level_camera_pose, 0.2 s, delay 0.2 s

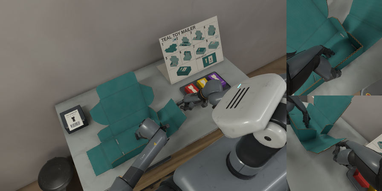R 179 1009 654, -2 98 -22, -82 11 56, 0, tips 34 82 88, 31 125 113, 6 40 64, -13 38 59. L -44 1037 494, 11 95 -30, 44 -32 -84, 68, tips 22 -24 123, 29 -107 123, 6 -110 123, -18 -107 121. Base. Camera 1074, -5 79 61, 100 7 0
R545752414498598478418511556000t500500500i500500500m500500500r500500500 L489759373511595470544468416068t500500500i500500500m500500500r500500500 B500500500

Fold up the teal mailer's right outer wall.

R543755415495598482411504546000i500501500r500499500 L489762373514593465542463418053t501494499i500499500m500497501
